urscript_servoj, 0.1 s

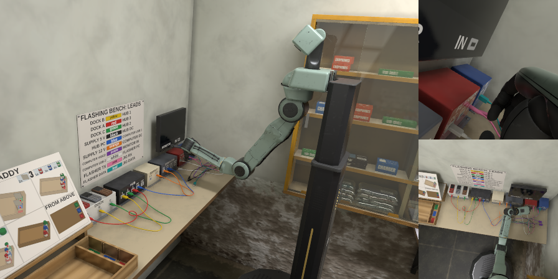R joints -2 25 79 -55 -77 79, 741 -157 76, 31 -31 -90, 23 -89 39, 8, tips 22 37 128, 24 76 131, 8 52 89, -13 49 80. Torso joints 604. Base. Camera -286 1391 817, 47 -83 -31, -85 -51 7
servoj([-0.0335, 0.4318, 1.3830, -0.9622, -1.3395, 1.3741])
rq_move(238)
set_thumb([0.022, 0.037, 0.128])
set_index([0.024, 0.076, 0.131])
set_middle([0.008, 0.052, 0.089])
set_ring([-0.013, 0.049, 0.080])
set_torso([0.604])
set_base([0.000, 0.000, 0.0000])

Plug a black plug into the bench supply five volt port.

servoj([0.0076, 0.3346, 1.5550, -0.7904, -1.2362, 1.1877])
rq_move(237)
set_index([0.024, 0.076, 0.130])
set_middle([0.008, 0.053, 0.089])
set_base([0.000, 0.000, 0.0004])
